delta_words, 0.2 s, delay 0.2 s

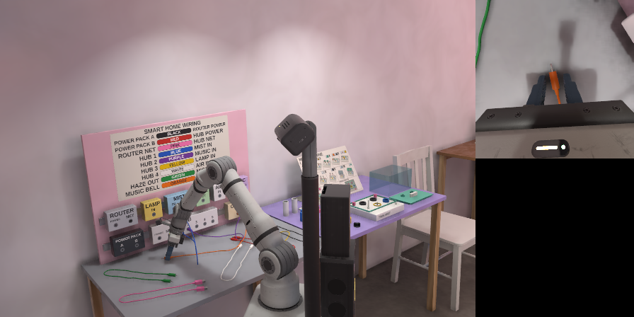R -373 915 1875, -37 93 -4, -8 1 100, 29. Base. Camera 1691, -1 25 97, 100 6 0

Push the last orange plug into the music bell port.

R right 0 close 29 B500500500
